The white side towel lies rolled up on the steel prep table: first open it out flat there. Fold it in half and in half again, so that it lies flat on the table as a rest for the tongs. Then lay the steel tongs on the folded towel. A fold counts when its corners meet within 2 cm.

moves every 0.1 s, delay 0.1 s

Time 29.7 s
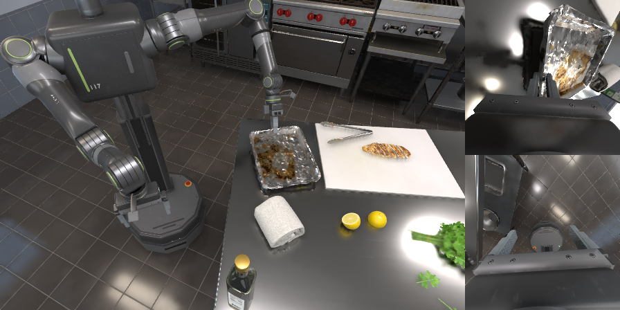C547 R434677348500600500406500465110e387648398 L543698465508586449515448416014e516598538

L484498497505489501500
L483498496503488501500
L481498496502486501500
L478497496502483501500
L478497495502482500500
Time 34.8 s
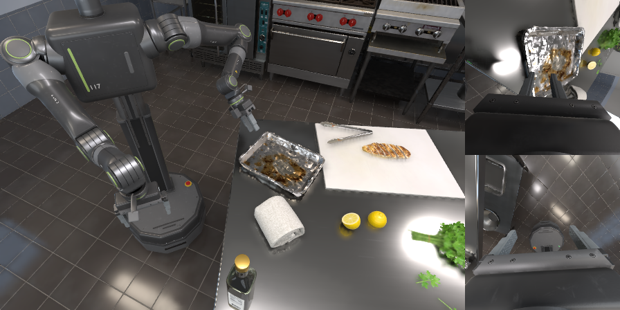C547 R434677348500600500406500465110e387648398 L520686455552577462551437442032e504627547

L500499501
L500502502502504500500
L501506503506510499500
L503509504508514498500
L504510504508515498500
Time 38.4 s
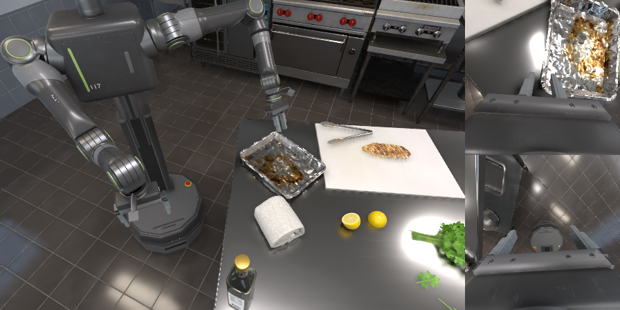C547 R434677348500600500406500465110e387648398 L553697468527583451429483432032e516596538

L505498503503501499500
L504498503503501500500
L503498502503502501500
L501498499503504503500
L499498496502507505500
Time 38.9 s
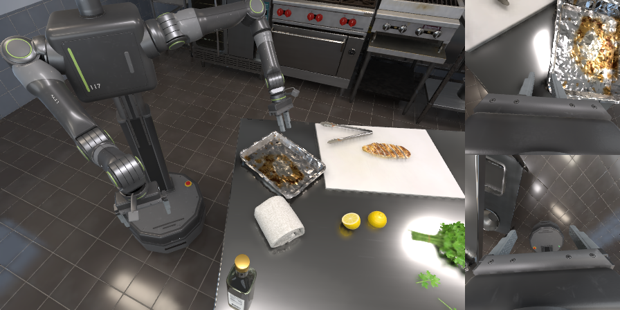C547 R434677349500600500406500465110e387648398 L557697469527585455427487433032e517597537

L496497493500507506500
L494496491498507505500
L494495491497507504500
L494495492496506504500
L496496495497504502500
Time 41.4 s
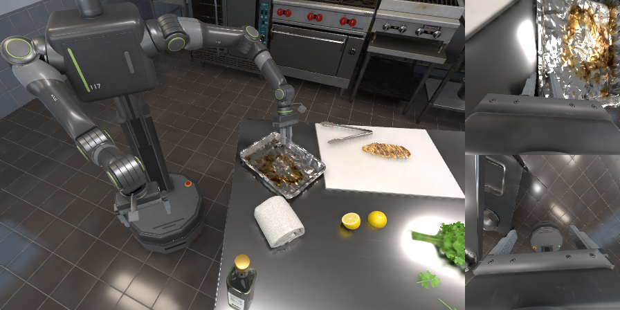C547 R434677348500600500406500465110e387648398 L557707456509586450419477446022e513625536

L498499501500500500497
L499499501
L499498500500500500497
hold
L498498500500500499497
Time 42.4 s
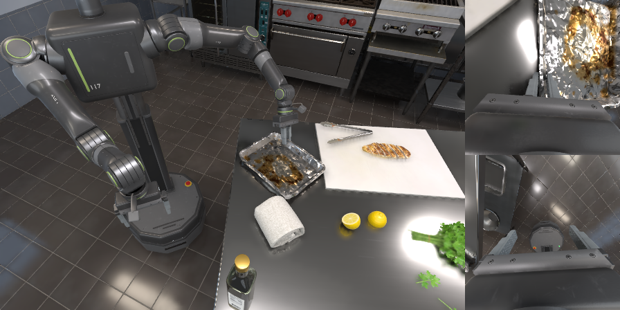C547 R434677348500600500406500465110e387648398 L557707456508586450420476446016e513625536

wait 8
L499499502
hold
hold
hold
L500492501
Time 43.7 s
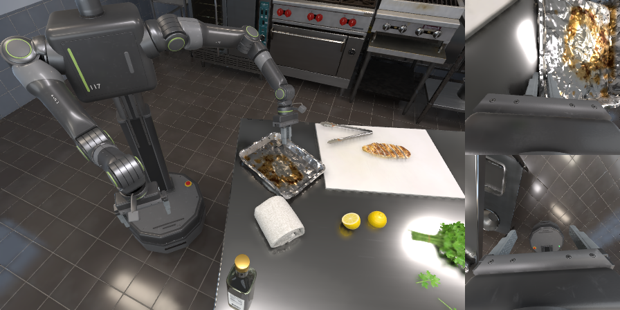C547 R434677348500600500406500465110e387648398 L557707456508586450419476446016e513625536

L501484500
L501480499500500499500
L502480499
L509483499500498498508
L517487497500496498500
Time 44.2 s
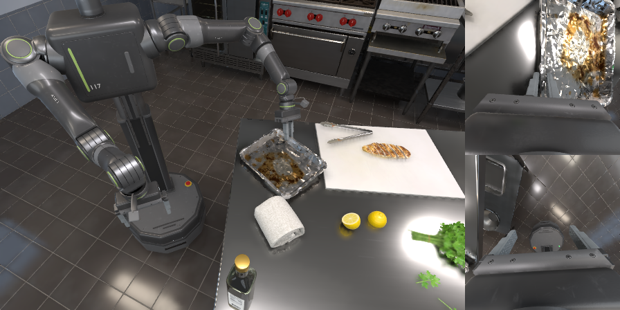C547 R434677349500600500406500465110e387648398 L559699456510586450419477445014e515616536

L523492496499495499500
L521496497499495499500
hold
L501499501500499499497
hold
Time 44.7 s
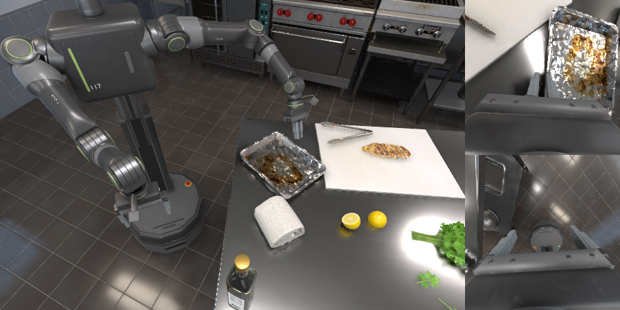C547 R434677348500600500406500465110e387648398 L568697454515586450423478440009e517617533

L498498501500500500497
hold
L499499501500500499506
hold
L498498501500500500500
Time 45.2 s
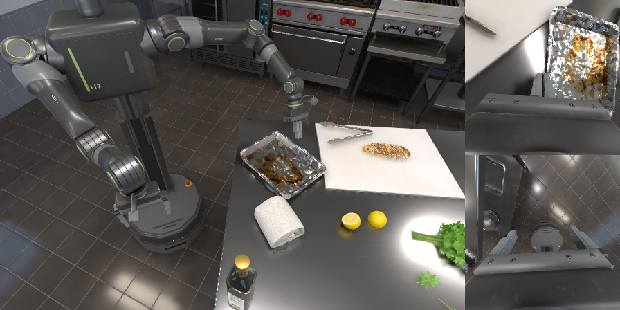C547 R434677348500600500406500465110e387648398 L568697454515586451423479440003e517618533

hold
hold
L496481489502501498540
L492466475504501496540
L486468466505502495535
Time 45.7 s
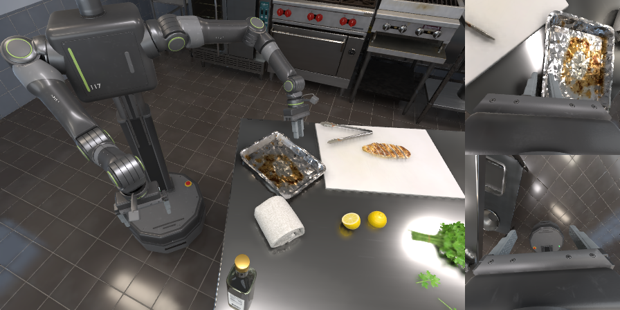C547 R434676349500600500406500465110e387648398 L567692451516586452422482440028e518615532

L481479461506502495500
L479488459507501496500
L478494458507500496500
L478496457507501495500
L477496457507501495500
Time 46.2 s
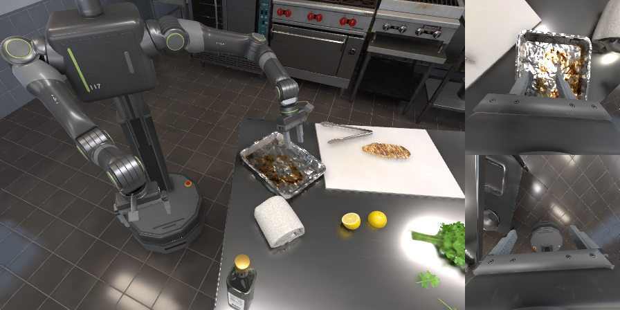C547 R434677349500600500406500465110e387648398 L557684428523590463420496440056e520626520

L476495458507501495500
L476495458507501495500
L477496458507501495500
L477496458507501495500
L477495458507501495500
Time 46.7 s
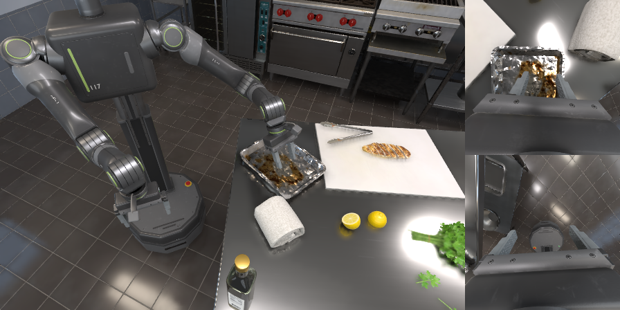C547 R434677348500600500406500465110e387648398 L545682404530592474419511443056e513652489

L477495458507501495500
L477496458507501495500
L477496458507501495500
L477495458507501495500
L477495458506501495500
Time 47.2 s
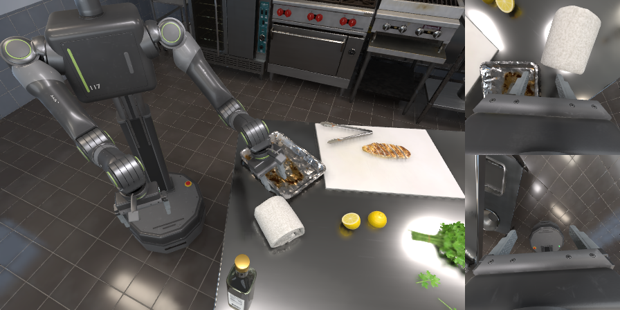C547 R434677348500600500406500465110e387648399 L533680380538592486419525447056e496661455

L477495458506501495500
L479495460506501495500
L486496476504501497500
hold
L500499502
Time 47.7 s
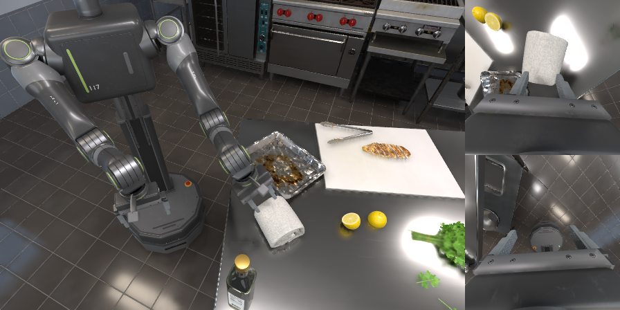C547 R434677348500600500406500465110e388648399 L523678361544590495420536452056e481654431

hold
L501501501
L507515497
L514529494499499500500
L516530496
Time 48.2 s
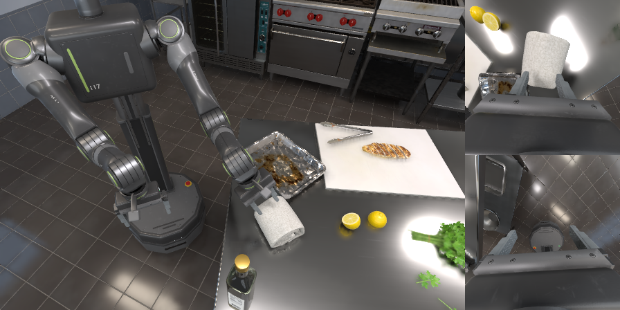C547 R434677349500600500406500465110e388648399 L526683360544590495420536451056e481654431

L513525498
L511523499
L509520500
L505512501
hold
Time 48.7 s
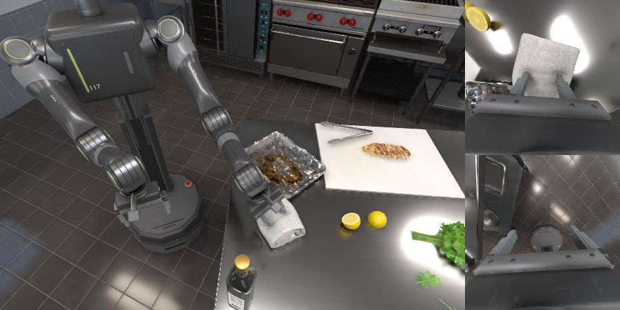C547 R434676349500600500406500465110e388648399 L534697359544590494421536450056e483652431

hold
L499502501501500500490
L499502501501500500490
L499501502500500500490
L499501502
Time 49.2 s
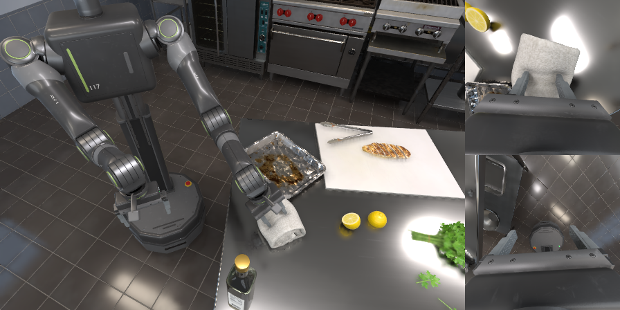C547 R434677349500600500406500465110e388648399 L534697358544590494421536451056e483652430

hold
L499501502500500500490
L499501502500500500490
L499501503501500500490
L499500502501500500490
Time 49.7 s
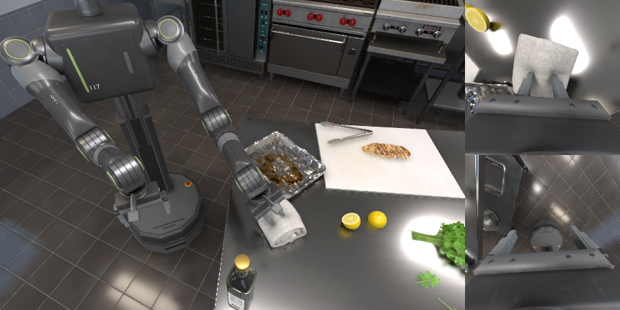C547 R434677348500600500406500465110e388648399 L534697358544590494421536451038e483652430

L499501502500500500490
hold
hold
L499500502500500500490
L498501502501499500490
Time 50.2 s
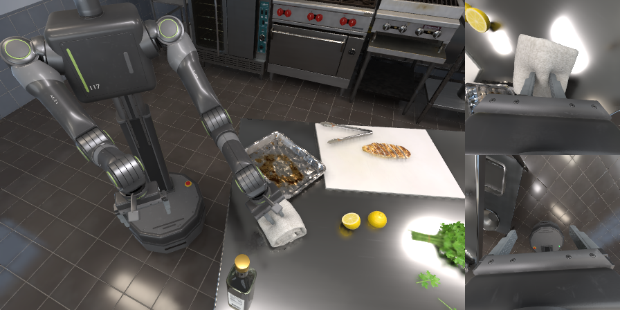C547 R434677349500600500406500465110e388648399 L534697358544590494421536451030e483652430

L498501502501499500490
L499501502500500500500
hold
L499501503500500500490
L498501502500500500490
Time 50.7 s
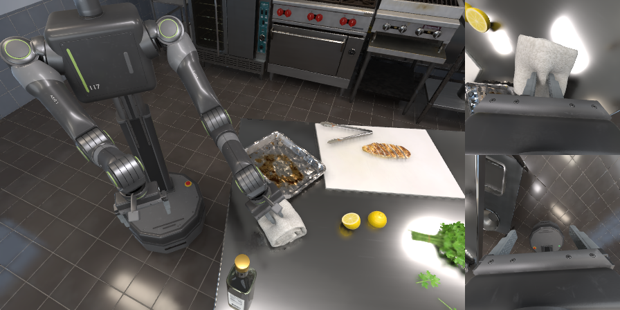C547 R434677349500600500406500465110e388648399 L534697358544589494421536451020e483652430

L498501502500500500490
L499501502500500500490
L499501502501499500490
hold
hold
L498501502500500500491
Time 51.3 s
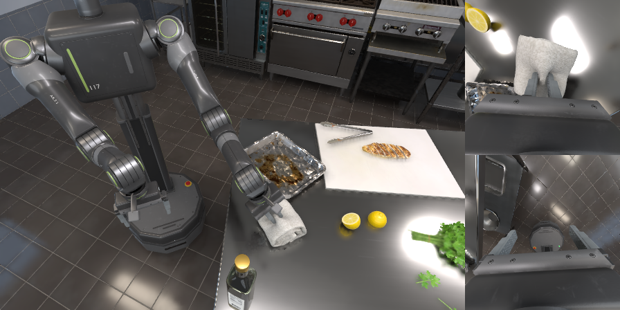C547 R434677349500600500406500465110e388648399 L534697358545589495421536451018e483652430

L498501502500500500491
L499502503500500500491
hold
L499501502
hold
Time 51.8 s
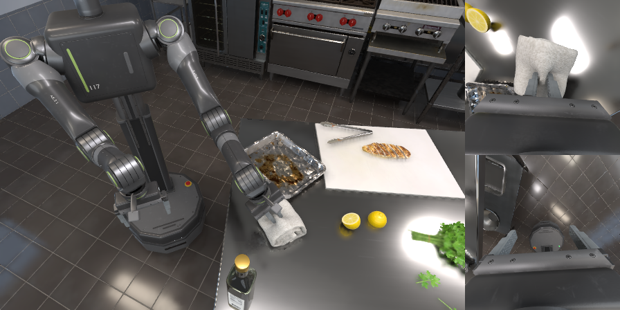C547 R434676348500600500406500465110e388648399 L534697358545589494421536451018e483652430

hold
L498499502500501501500
L496490502500507501500
L494480501500514501500
L492474501500518502500
L491473501500519502500
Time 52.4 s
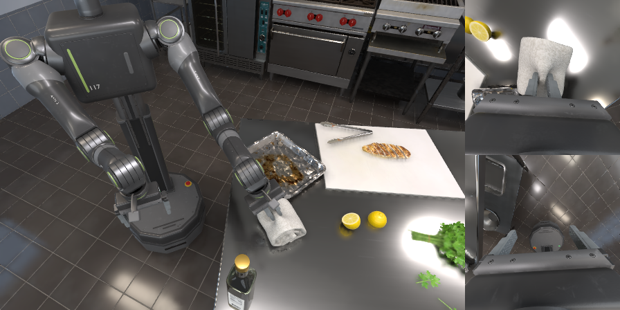C547 R434677348500600500406500465110e388648399 L533691358542590488414535462017e484654433

L489473499500519501500
L488476498500519501500
L488481497501519502500
L489486497501519502500
L490489496501519502500
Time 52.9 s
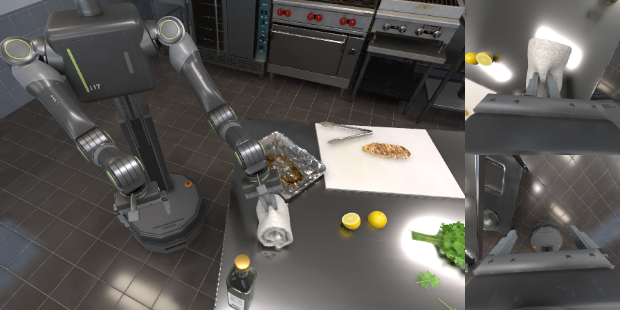C547 R434677348500600500406500465110e388648399 L527680357532591475405532495016e488654437

L491493498502518502500
L490494498502518502500
L490494498502519502500
L490494497502519502500
L490495497502519502500
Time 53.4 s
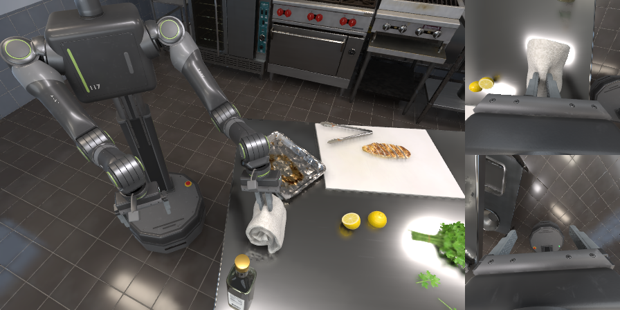C547 R434677348500600500406500465110e388648399 L523677355518593469408528529016e491652437

L490495498502519502500
L489495498502519503500
L488496497502519503500
L489496498502518502500
L489495498502518502500
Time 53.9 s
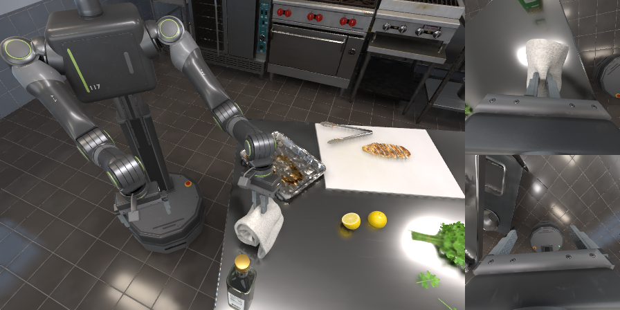C547 R434677348500600500406500465110e388648399 L518675353503595469423522560015e493649435

L489496498502519502500
L489496498502519502500
L489496498501518502500
L489497499502518502500
L490497500502519502500
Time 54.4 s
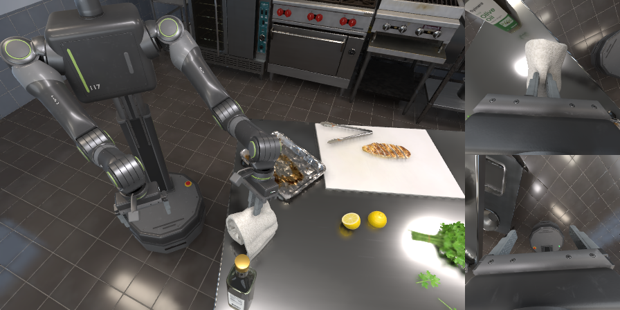C547 R434677348500600500406500465110e388648399 L513674351489596474448517583015e493644431

L491497500502519502500
L491497500502519502500
L492498501502519502500
L492499502502518502500
L490503503503518502500
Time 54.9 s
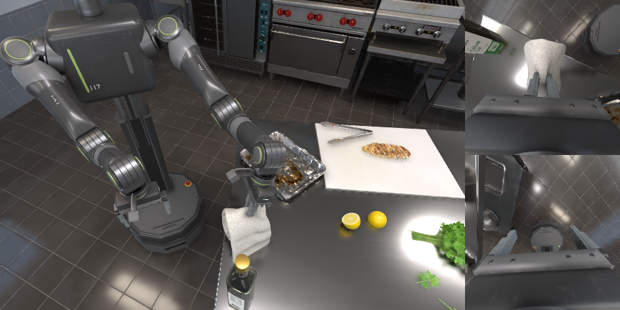C547 R434677348500600500406500465110e388648399 L509673351477596484479511597015e492638426

L488508506504518501500
L492517514505515500500
L498524522505512500500
L501526526504507500500
L502523526
